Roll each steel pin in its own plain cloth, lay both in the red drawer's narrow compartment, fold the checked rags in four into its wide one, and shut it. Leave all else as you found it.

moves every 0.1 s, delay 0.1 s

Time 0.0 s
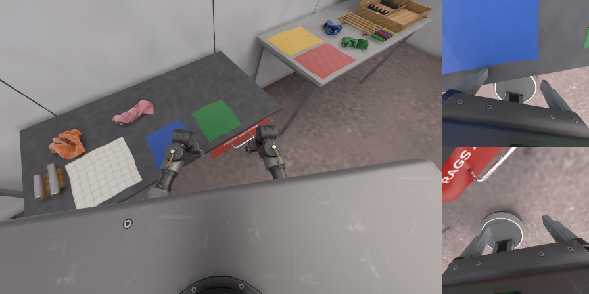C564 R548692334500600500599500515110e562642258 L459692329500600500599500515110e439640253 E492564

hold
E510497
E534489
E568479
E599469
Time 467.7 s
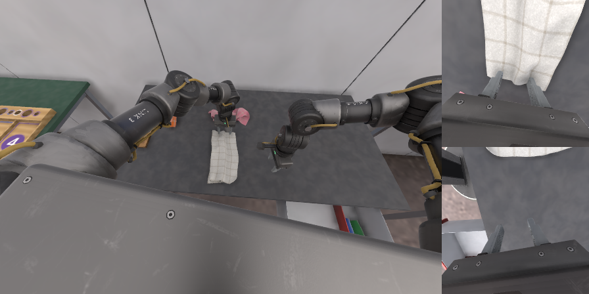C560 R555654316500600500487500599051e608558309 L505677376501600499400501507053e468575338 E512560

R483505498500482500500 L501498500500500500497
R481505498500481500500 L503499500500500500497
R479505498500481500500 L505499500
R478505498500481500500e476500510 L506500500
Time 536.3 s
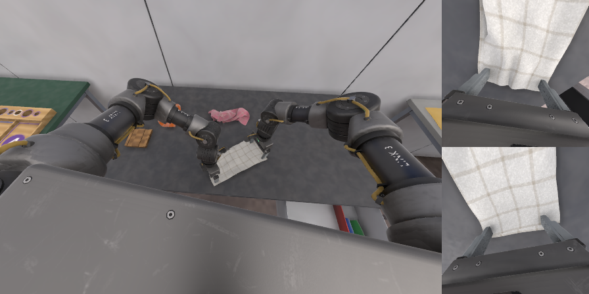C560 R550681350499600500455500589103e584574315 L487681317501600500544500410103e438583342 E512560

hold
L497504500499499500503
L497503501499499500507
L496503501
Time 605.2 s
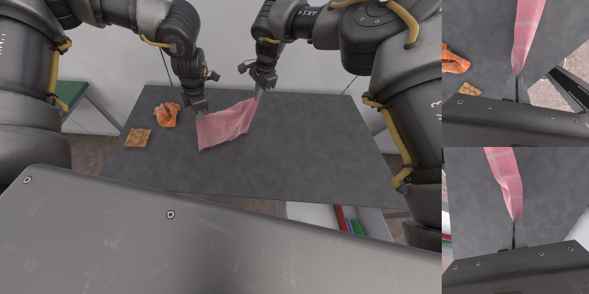C560 R538613374499600500458500591002e563527317 L478613346500600500542500409002e422520341 E512560

R508512485 L507512484
R508512484 L507512483
R509513482 L508513482
R508513481 L509513481
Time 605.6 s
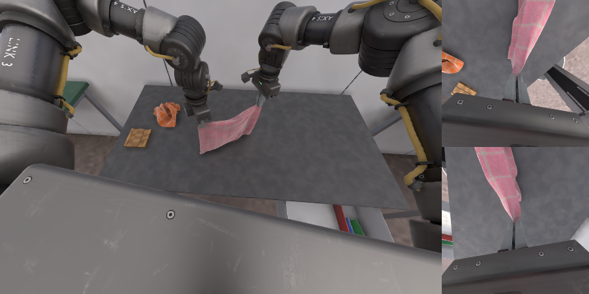C560 R541618368499600500458500591002e572527317 L481618339500600500542500409002e426523343 E512560

R509514480 L510514480
R509514480499499500500 L510514480
R509515480 L510515480
R509516480 L509516481
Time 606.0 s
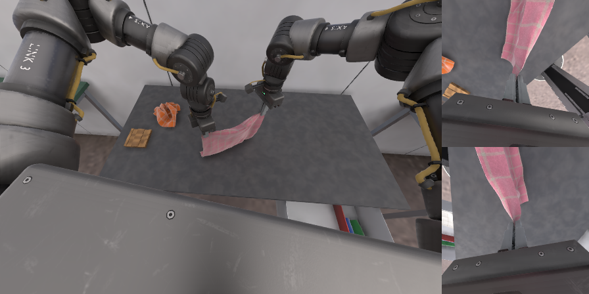C560 R544623360499600499457500590002e581529316 L485623332500600500542500409002e431527345 E512560

R509517480 L509517481e518510503
R509518479 L509518480
R510518479 L510518479
R510519479 L510519479
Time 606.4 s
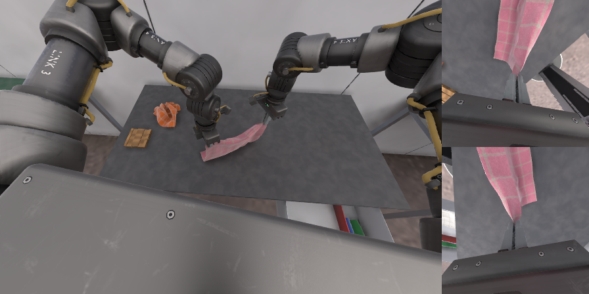C560 R548630352499600499457500590002e588533315 L488630324500600500542500409002e439532346 E512560

R510520479 L510520479
R510521479 L510520479
R510521478 L510521478
R510521477 L511521477
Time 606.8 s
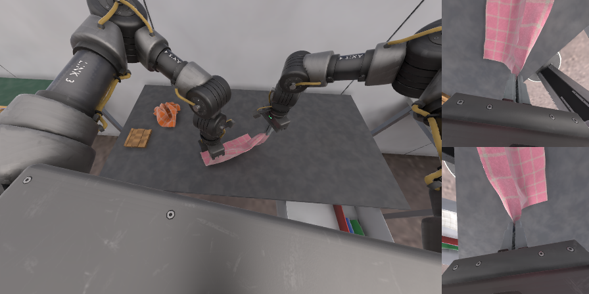C560 R552638344499600499457500590002e595537314 L492638316500600500542500409002e448540346 E512560

R511522476 L511522476
R511522476 L511522476
R512523475 L511523475
R511522476 L511522476
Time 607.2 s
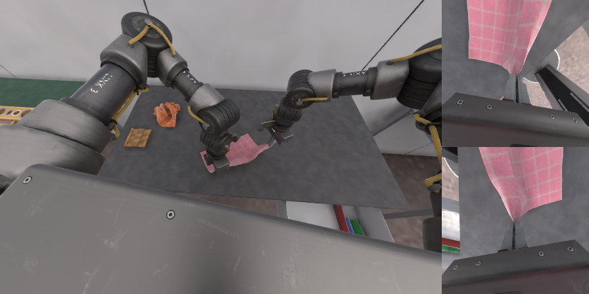C560 R556647335499600499457500590002e602543312 L497647307500600500542500409002e459549345 E512560

R507515484 L508515484
hold
R500501499
R499500500
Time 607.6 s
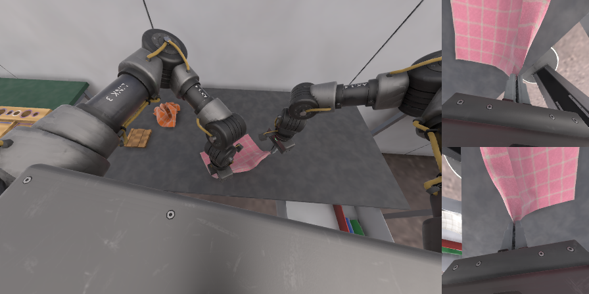C560 R558651331499600499457500590002e604546311 L499651303500600500542500409002e463553343 E512560

hold
hold
hold
hold
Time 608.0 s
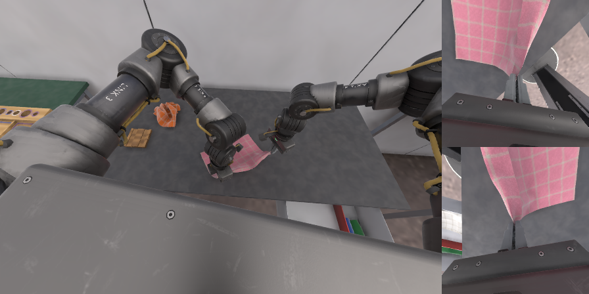C560 R558651331499600499457500590002e604546311 L499650303500600500542500409002e463553343 E512560

hold
R494500510 L494500510
R489500520 L489501520e478495506
R486501526 L485501527e471493507
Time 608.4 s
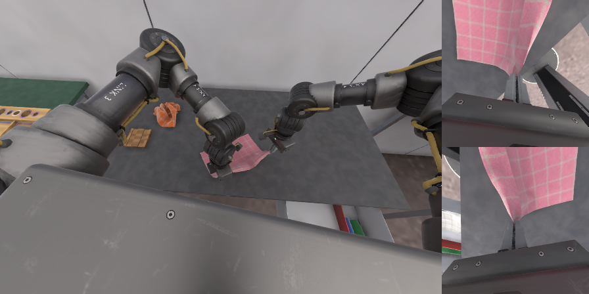C560 R556651335499600499457501590002e601547312 L496650306500600500542500409002e459553345 E512560

R485502527 L485502527
R485505526501500500500 L485505526
R486509525 L486510525
R488513524 L487513523
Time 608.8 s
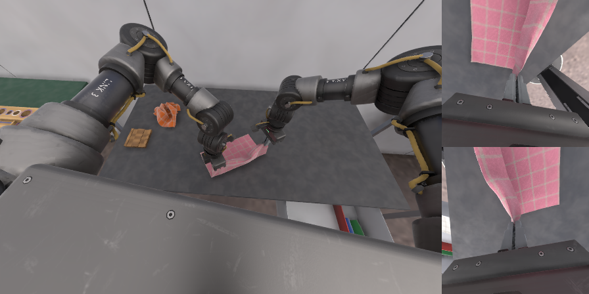C560 R551653344499600499457500590002e593549315 L491653316500600500542500409002e448552346 E512560

R489515522 L488515522
R489516520 L490516520
R490515517 L491516517
R492515514 L492515514
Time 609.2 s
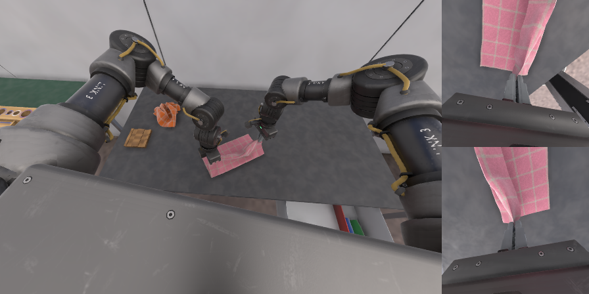C560 R546659352499600499457500590002e584555317 L487659324500600500542500409002e441556347 E512560

R493515513 L493515513501499500500
R494516512 L494515512
R494516512501500500500 L494516511
R494516510 L494516511501500500500
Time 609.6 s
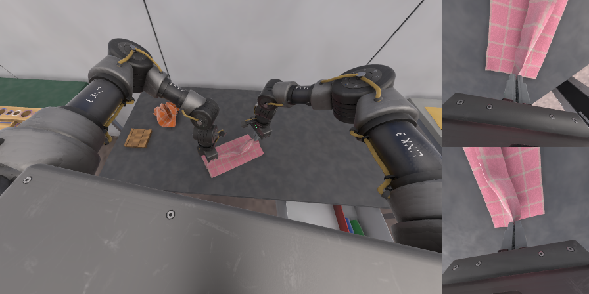C560 R544665357499600499457500591002e577561318 L485665329500600500543500410002e437561347 E512560

R494516510 L494516510e497508499
R495516509 L494516509
R495516509 L495516509
R496516508 L496516508
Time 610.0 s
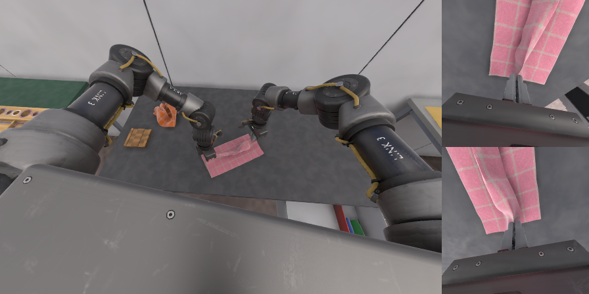C560 R542671361499600500458500591002e570566318 L482671333500600501543501410002e436564346 E512560

R496516507 L496515508501500500500
R496514507501500500500 L497513506
R496511506e486517497 L497511506
R498510505e487518496 L498510505
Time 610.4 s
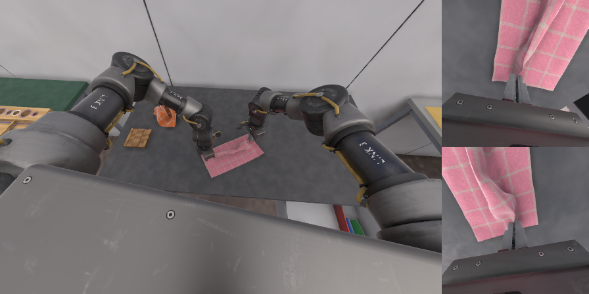C560 R540677364499600500458499591002e564573317 L481676336500600502543501410002e435568345 E512560

R498508504 L498509504
R499506503 L499505503
hold
hold
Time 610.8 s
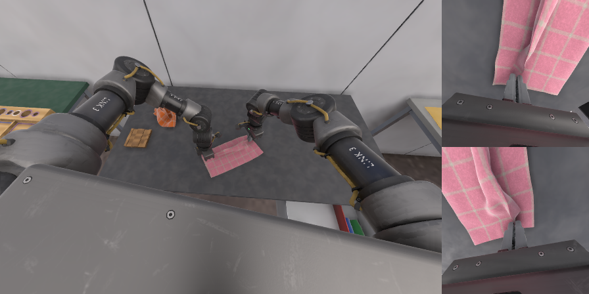C560 R540679365499600500458499591002e560577316 L481679337500600502543502410002e435569345 E512560

hold
L500500499
hold
hold
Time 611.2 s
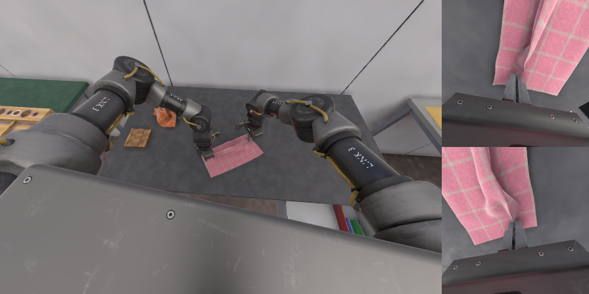C560 R540679365499600501458499591002e560577316 L481679337500600502543502410002e435569345 E512560

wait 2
R500502499 L501502499
R500504498 L501505499
R501506498 L500506500
R501506499 L500506500
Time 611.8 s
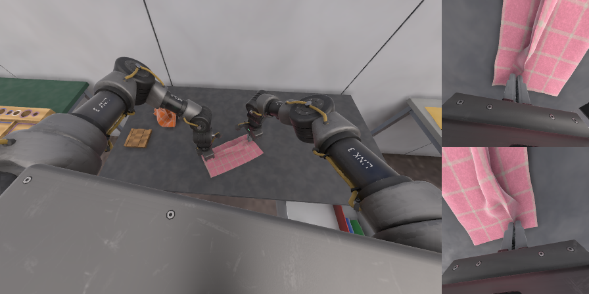C560 R540680365499600501458499591002e560577316 L481680337500600502543502410002e435571345 E512560

Le498508498
hold
hold
hold
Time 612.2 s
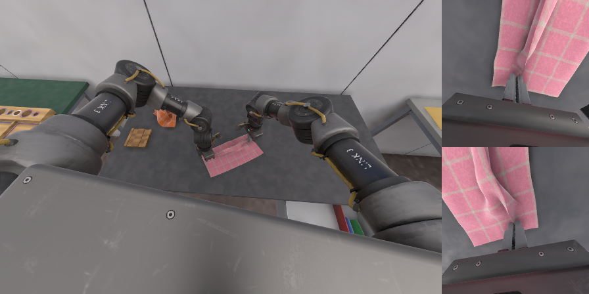C560 R540680365499600501458499591002e560578316 L481680337500600502543502410002e435572345 E512560

R500504500499500500514 L499504501500500500515
R500504501499500500507 L499504502500500500507
R499504502 L498505503
R499504502500500500497 L498505502499500500497
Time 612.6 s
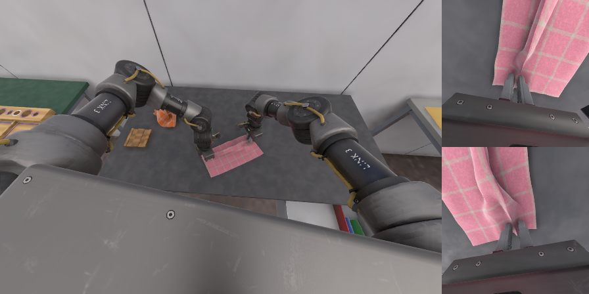C560 R540680366499600501458499591016e558578316 L481680338500600502542502409017e434572345 E512560

R498504502 L498505503
R498504503500500501509 L498505504500500500506
R498504503 L498504504
R498504503499500500504 L498504504500500500505
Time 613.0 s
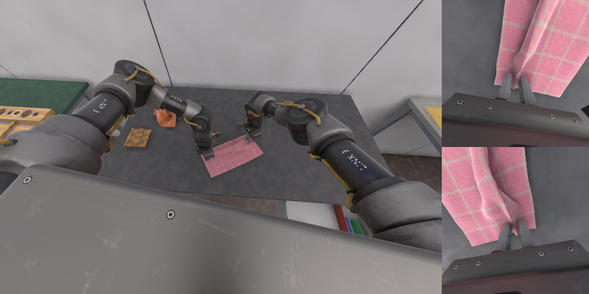C560 R539680367499600501458499591018e557579315 L480680338500600501542501409018e434572345 E512560

L497505505
R498504502500500500505 L498505505501499500504
R499504503 L497504505501499500500
R498504503500500500504 L498505504500500500505
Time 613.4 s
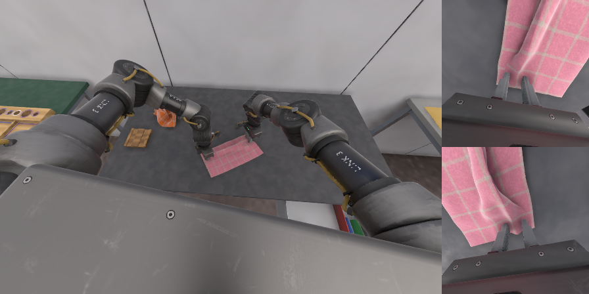C560 R539680367499600501458499591027e554580315 L480680339500600501543501410026e433571345 E512560

R498504504 L497505505
R498504503500500500505 L498505504501500501504
R498504503 L497505505
R499504502500500501504 L498505504501500500505
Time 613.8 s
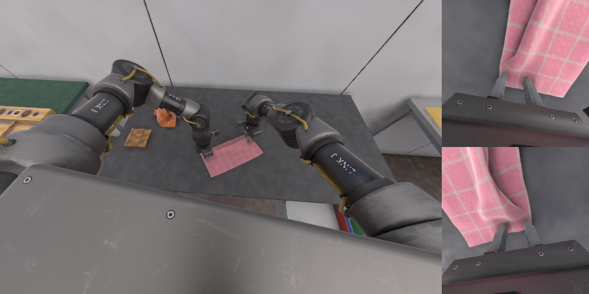C560 R538680369499600501458499591035e550581314 L480680340500600501542501409035e433571345 E512560

R499504503 L497505505500500500500
R499504503500499500505 L498505504500500500505
R498504503 L497505505
R498504503 L498505504
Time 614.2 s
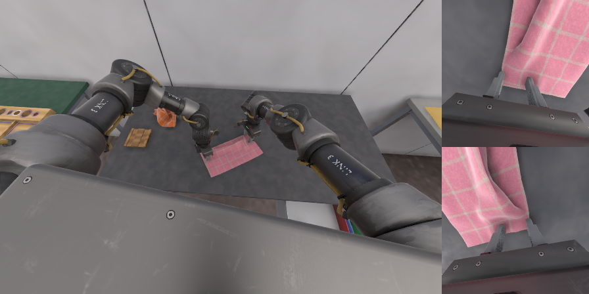C560 R538680369499600501457499590044e548583313 L479680341500600501542501409044e432571345 E512560

hold
hold
hold
R499503501 L498503503
R499501501e504497502 L498501503
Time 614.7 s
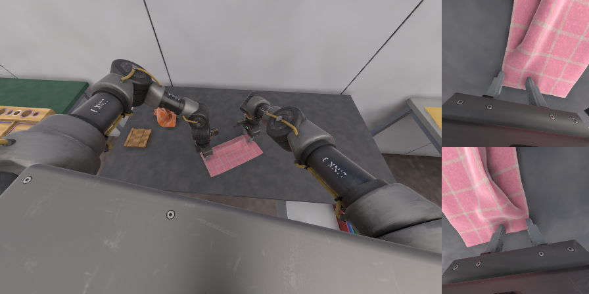C560 R538680370499600501457499590044e547583313 L479680342500600501542500409044e432571345 E512560

R499498501e507493504 L499498503
R499494501500500501503e510490506 L499494502501500500503
R500488499e514486509 L500488500500500500500
R502482497499501500504e519480509 L500482499500500500506
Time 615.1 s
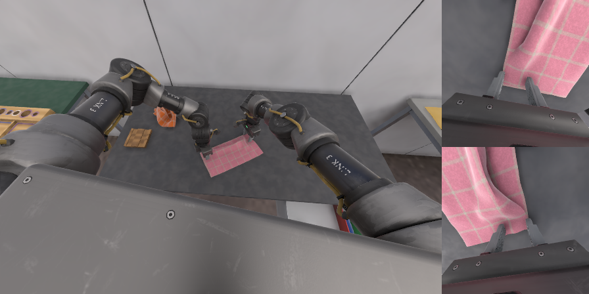C560 R538679369499600500457499590047e550579314 L478679342500600501542501409046e431569345 E512560

R503475495 L501475499499500500500
R503473494 L500473500e495477504
R502479496 L500481501
hold
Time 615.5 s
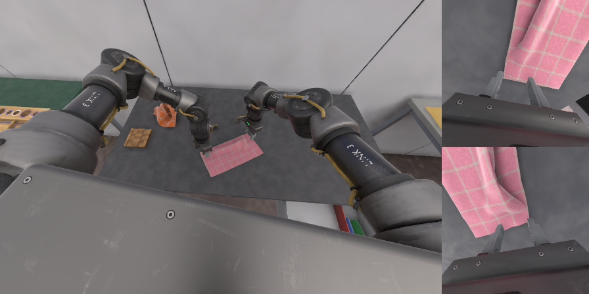C560 R538669368499600500458500591050e561569318 L478669342500600500542500409050e430562346 E512560

L500499500
hold
hold
hold
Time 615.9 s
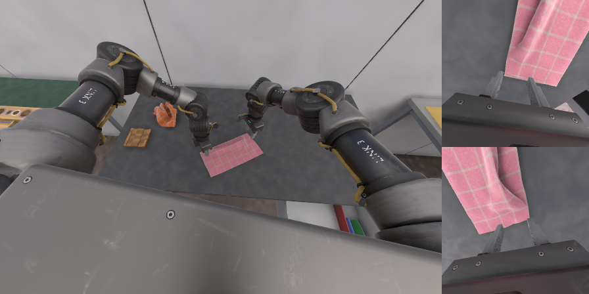C560 R538668368499600500458500591050e561569318 L478668342500600500542500409050e430561346 E512560

hold
R501501500
hold
R500501500
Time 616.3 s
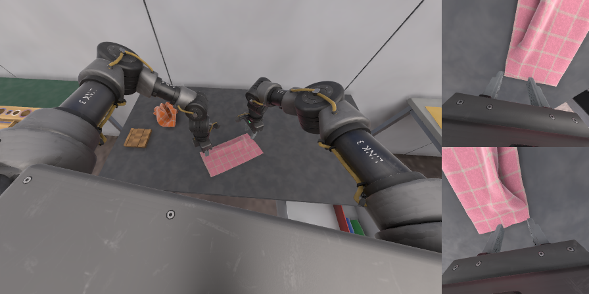C560 R539668368499600500458500591050e561569318 L478668342500600500542500409050e430561346 E512560

hold
hold
hold
R499505501500500500490 L501504501500500500490
R498510503500500500481 L501509502500500500481
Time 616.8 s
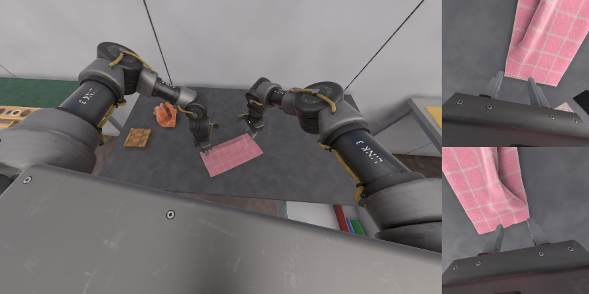C560 R539669368499600500458500591050e560570318 L478669342500600500542500409050e430562346 E512560

R497513504 L501513503
R497513505500500500484 L501513504500500499477
R498513504 L502512503
R497513504500500500491 L502512503500500500490
